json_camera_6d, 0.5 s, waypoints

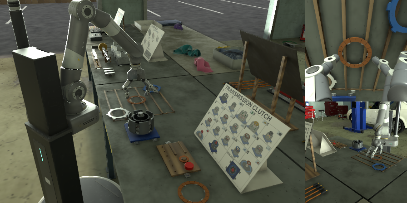R -98 -46 1647, 1 89 46, 96 -14 25, 98, tips 0 -62 176, 30 123 158, 0 60 178, -30 124 158. Base. Camera 1601, 0 -89 -45
{"arm": {"position": [-0.098, -0.046, 1.647], "rotation": [-0.286, -0.433, 0.855, 0.958, -0.142, 0.248], "gripper": 0.098, "thumb": [0.000, -0.062, 0.176], "index": [0.030, 0.123, 0.158], "middle": [0.000, 0.060, 0.178], "ring": [-0.030, 0.124, 0.158]}, "base": [0.000, 0.000, 0.000]}

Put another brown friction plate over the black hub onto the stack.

{"arm": {"position": [-0.099, -0.031, 1.658], "rotation": [-0.286, -0.432, 0.855, 0.958, -0.142, 0.249], "gripper": 0.099, "thumb": [0.000, -0.062, 0.176], "index": [0.030, 0.126, 0.156], "middle": [0.000, 0.060, 0.178], "ring": [-0.030, 0.124, 0.157]}, "base": [0.000, 0.000, 0.000]}
